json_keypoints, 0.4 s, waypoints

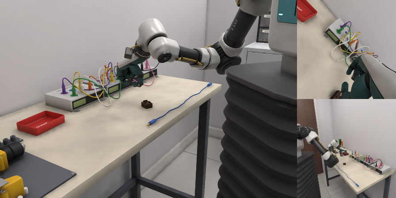R 320 -440 89, -16 -14 -98, 61 -79 1, 10, tips 17 29 107, 18 65 108, 6 44 74, -10 40 66, -22 39 59. Base. Camera 551 523 390, -27 -90 -33, -96 29 -1
{"arm": {"points": [339.5, -422.6, 206.1, 310.7, -428.0, 88.8, 329.1, -451.8, 89.2], "thumb": [17.5, 29.3, 106.5], "index": [17.7, 65.0, 108.0], "middle": [6.3, 43.7, 74.1], "ring": [-9.5, 40.1, 66.0], "little": [-21.6, 39.0, 59.0]}, "base": [0.0, 0.0, 0.000]}

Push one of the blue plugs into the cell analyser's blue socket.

{"arm": {"points": [262.2, -354.3, 158.6, 279.3, -320.5, 43.8, 298.6, -343.8, 43.8], "thumb": [17.9, 28.7, 106.7], "index": [17.7, 64.9, 107.9], "middle": [6.4, 43.1, 74.4], "ring": [-9.5, 40.1, 66.1], "little": [-21.5, 39.0, 59.1]}}
